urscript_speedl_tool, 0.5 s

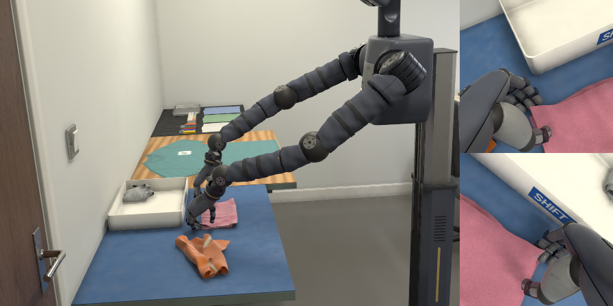R -114 726 2014, 31 95 -4, -95 31 -8, 34, tips 15 22 124, 21 72 125, 4 71 125, -12 71 122, -27 74 109. L -129 723 1788, 14 92 37, 99 -14 -2, 35, tips 15 -22 124, 21 -71 125, 4 -71 125, -12 -72 121, -27 -74 109. Base. Camera 748, -1 26 97, 100 6 0

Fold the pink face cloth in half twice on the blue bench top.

speedl(in_tool([-0.039, -0.001, -0.016, -0.07, 0.01, 0.00]), a=5) # right
rq_move(166) # right
set_thumb([0.000, 0.000, 0.000]) # right
set_index([0.000, -0.003, 0.000]) # right
set_middle([0.000, 0.000, 0.000]) # right
set_ring([0.000, 0.000, 0.000]) # right
set_little([0.000, 0.000, 0.000]) # right
speedl(in_tool([-0.032, 0.011, -0.030, 0.00, 0.00, 0.00]), a=5) # left
rq_move(163) # left
set_thumb([0.000, 0.000, 0.000]) # left
set_index([0.000, 0.000, 0.000]) # left
set_middle([0.000, 0.000, 0.000]) # left
set_ring([0.000, 0.000, 0.000]) # left
set_little([0.000, 0.000, 0.000]) # left
set_base([0.000, 0.000, 0.000])
